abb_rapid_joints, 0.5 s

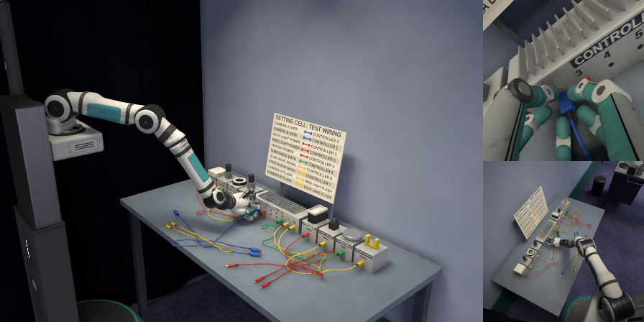R joints 47 91 58 113 46 33, 696 -428 864, 90 2 -45, -45 0 -90, 31, tips 0 -22 147, 21 -7 147, 15 20 147, -14 19 147, -21 -7 147. Torso joints 878. Base. Camera -487 -1811 1748, 59 73 -34, 78 -63 0
MoveAbsJ [46.6,90.7,58.0,112.9,46.3,32.8], vmax, fine, tool0;
g_MoveTo 30.8;
Set_thumb [0.0,-22.3,146.7];
Set_index [20.9,-7.2,146.5];
Set_middle [14.5,19.9,146.8];
Set_ring [-13.7,18.8,146.9];
Set_little [-20.9,-7.0,146.8];
Set_torso [877.8];
Set_base [0.0,0.0,0.0];

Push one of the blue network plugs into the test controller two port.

MoveAbsJ [46.8,88.1,61.2,113.4,46.7,32.0], vmax, fine, tool0;
g_MoveTo 30.6;
Set_thumb [0.0,-22.1,146.8];
Set_index [21.2,-7.1,146.5];
Set_middle [13.9,20.8,147.2];
Set_ring [-12.8,17.9,146.7];
Set_little [-20.9,-6.8,147.1];
